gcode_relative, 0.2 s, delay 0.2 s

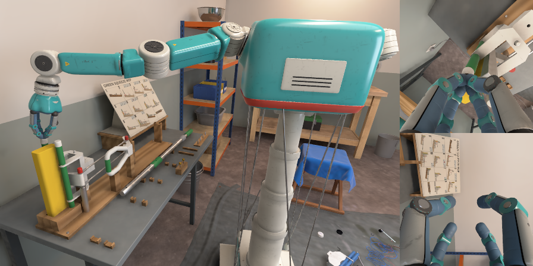R 311 118 434, 3 100 -2, 71 -1 70, 42, tips 0 -28 123, 28 0 123, 0 28 123, -28 0 123. L -323 814 303, -12 20 -97, 96 -22 -16, 0, tips 0 6 123, 5 0 124, 0 -6 123, -4 0 123. Base. Camera -920 295 584, 93 7 -37, 9 -99 4

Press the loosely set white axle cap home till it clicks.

T1 G91 G1 X0.0 Y0.0 Z0.0 A0.0 B0.0 C0.0 S42.1
T2 G91 G1 X0.9 Y0.3 Z11.4
